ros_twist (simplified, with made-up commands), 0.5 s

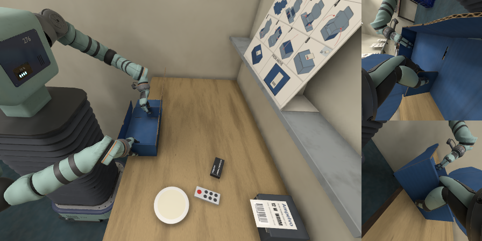R 440 -128 820, 33 7 -94, -1 100 7, 4, tips 11 31 103, 18 47 104, 3 48 104. L 461 121 842, 42 -5 -90, 11 99 0, 0, tips 13 -34 104, 17 -43 106, 5 -43 105. Base. Camera 618 -539 1405, 1 73 -68, 100 2 3

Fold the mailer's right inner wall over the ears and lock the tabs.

right_twist: {linear: {x: 0.000, y: 0.000, z: 0.000}, angular: {x: 0.00, y: 0.00, z: 0.00}}
right_gripper: {position: 0.012}
right_thumb: {thumb_x: -0.005, thumb_y: -0.034, thumb_z: 0.011}
right_index: {index_x: 0.002, index_y: 0.021, index_z: 0.007}
right_middle: {middle_x: 0.000, middle_y: 0.015, middle_z: 0.004}
left_twist: {linear: {x: 0.000, y: 0.001, z: 0.000}, angular: {x: 0.00, y: 0.00, z: 0.00}}
left_gripper: {position: 0.000}
left_thumb: {thumb_x: 0.002, thumb_y: -0.002, thumb_z: -0.001}
left_index: {index_x: 0.000, index_y: 0.000, index_z: 0.000}
left_middle: {middle_x: 0.000, middle_y: 0.000, middle_z: 0.000}
cmd_vel: {linear: {x: 0.000, y: 0.000}, angular: {z: 0.000}}
